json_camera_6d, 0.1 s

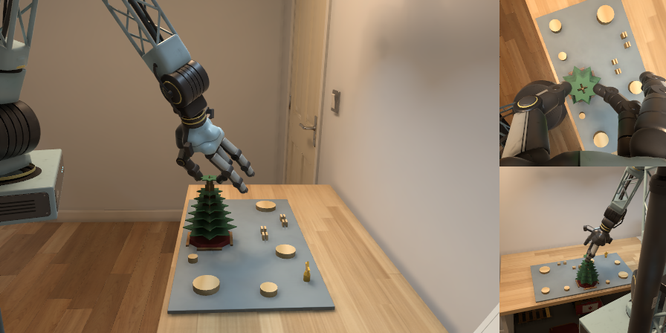R -108 24 1055, 12 74 66, 95 11 -30, 38, tips 0 -32 176, 30 105 171, 0 29 178, -30 106 171. Camera 529, 3 -96 -29
{"arm": {"position": [-0.108, 0.024, 1.055], "rotation": [0.297, -0.663, 0.688, 0.947, 0.110, -0.302], "gripper": 0.038, "thumb": [0.000, -0.032, 0.176], "index": [0.030, 0.105, 0.171], "middle": [0.000, 0.029, 0.178], "ring": [-0.030, 0.106, 0.171]}}

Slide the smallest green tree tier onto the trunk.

{"arm": {"position": [-0.109, 0.034, 1.058], "rotation": [0.296, -0.663, 0.688, 0.947, 0.109, -0.303], "gripper": 0.023, "thumb": [0.000, -0.029, 0.175], "index": [0.030, 0.106, 0.171], "middle": [0.000, 0.024, 0.176], "ring": [-0.030, 0.105, 0.171]}}
